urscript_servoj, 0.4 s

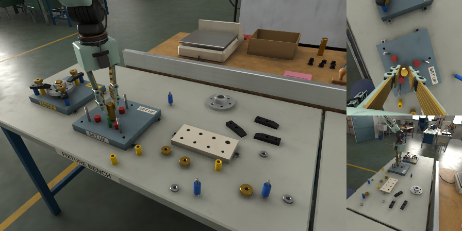R joints -27 48 87 0 45 -38, 806 400 101, -1 0 -100, 90 -43 -1, 29. Torso joints 159. Base. Camera 287 -204 579, 69 43 -58, 50 -86 -5
servoj([-0.4742, 0.8326, 1.5247, 0.0039, 0.7894, -0.6561])
rq_move(213)
set_torso([0.159])
set_base([0.000, 0.000, 0.0000])

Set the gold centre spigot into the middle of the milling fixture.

servoj([-0.4746, 0.8508, 1.5313, 0.0026, 0.7635, -0.6549])
rq_move(229)
set_base([0.000, 0.000, -0.0001])
